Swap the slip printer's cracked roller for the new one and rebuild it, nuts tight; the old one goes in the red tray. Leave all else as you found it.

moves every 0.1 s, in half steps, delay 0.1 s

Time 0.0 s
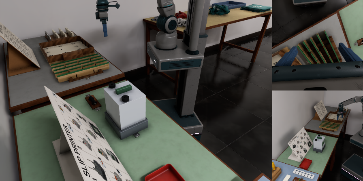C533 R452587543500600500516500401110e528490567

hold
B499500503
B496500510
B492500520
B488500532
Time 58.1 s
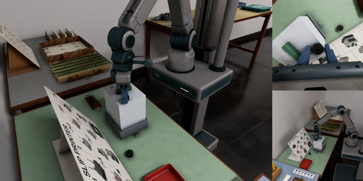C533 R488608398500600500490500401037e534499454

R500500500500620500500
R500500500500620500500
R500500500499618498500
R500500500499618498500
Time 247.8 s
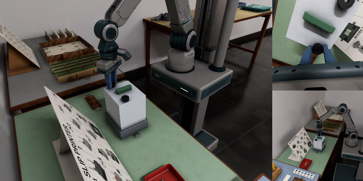C533 R472608422500600500448500415028e530496464

R502498499498620501500
R502498499498620501500
R502498499498620501500
R500498500498620501500
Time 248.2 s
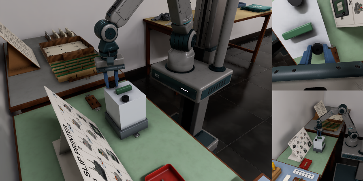C533 R472608422500600501402500482028e533497460

R500498500498612501510
R500498500498572501508
R500500500500522500500
R500502500500458500500
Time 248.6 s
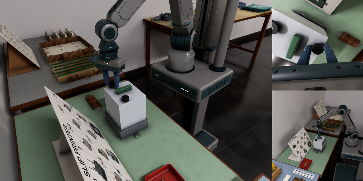C533 R473608422500600500410500544036e535497457

R500500500500410500500
R500498500500386500500
R498500501501380502500
R500502500501380502500
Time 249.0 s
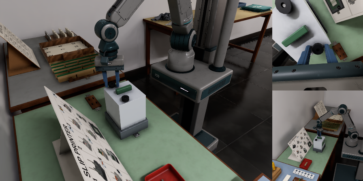C533 R473608422500600500401500485036e534497459

R500500500500380500500
R500498500500380500500
R498500501500380500500
R500500500500380500500
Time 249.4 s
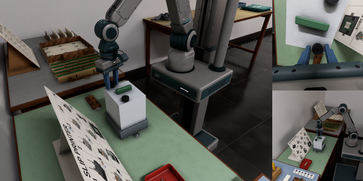C533 R473608422500600500446500416036e531496463

R500500500500382500500
R500500500500382500500
R501500502502380499500
R500500500503380501500
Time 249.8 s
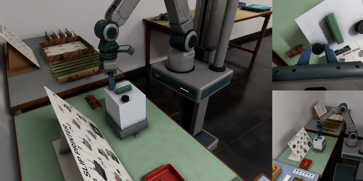C533 R473608422500600499525500403036e528496467

R500500500501380502500
R500500500500380500500
R501500502500380500500
R500500500500380500500
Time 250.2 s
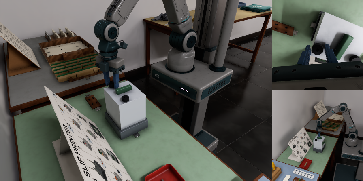C533 R473608422500600500589500455036e525496470

R500500500500380500500
R500500500500382500500
R500500500501382502500
R500500500501380502500
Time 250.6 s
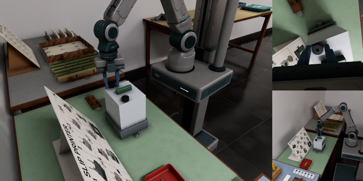C533 R473608422500600500594500535036e522497474

R500500500500380500500
R498500501502380499500
R498500501502380499500
R500500500500380500500
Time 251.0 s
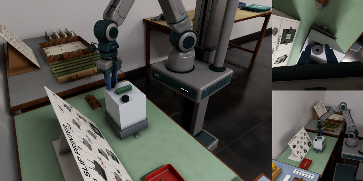C533 R472608422500600500536500593036e519497477

R500500500500388500500
R501500502500428500500e483506518
R500500500500470500500
R500500500
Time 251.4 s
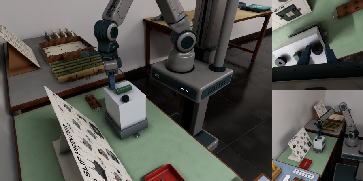C533 R473608422500600500474500596036e515499481

hold
hold
R500500500500500500464
hold
